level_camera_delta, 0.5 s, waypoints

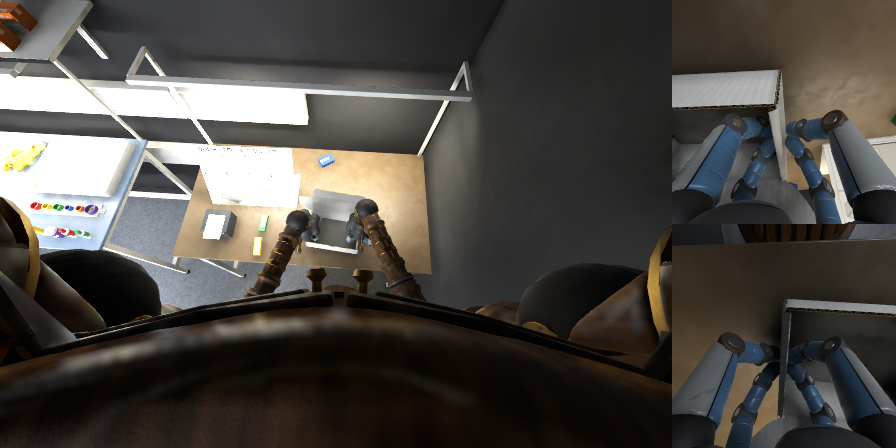R 106 1068 361, 0 100 1, -63 -1 77, 11, tips 0 -18 170, 15 2 169, 4 13 167, -14 -4 168. L -124 1055 396, 3 96 29, -84 18 -51, 14, tips 0 17 172, 18 -6 172, 6 -17 172, -12 4 170. Base. Head 2 69. Camera 1111, 0 93 36, 100 0 0

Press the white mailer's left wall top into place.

R502504499500500500489t500502499i489498493m497493496r508504496 L491486505526501497513t500511502i508504501m496491501r488500503 B500500500 E499500
